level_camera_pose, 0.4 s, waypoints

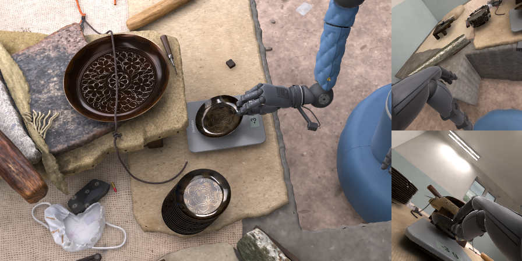R 26 1359 844, -86 50 -9, -50 -87 -5, 0, tips 17 43 122, 24 55 125, 6 54 124, -14 43 57. L 419 1309 676, 4 100 6, 63 -7 77, 96, tips 17 13 122, 29 -106 123, 6 -107 125, -18 -107 121. Camera 1420, -7 86 50, 100 8 0
R506840461414550491450413495000t500500500i500500500m500500500r500500500 L605827419504600506563493577096t500500500i500500500m500500500r500500500

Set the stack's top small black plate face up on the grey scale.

R506843461419557492443418495000t507532481i498475486m500480487
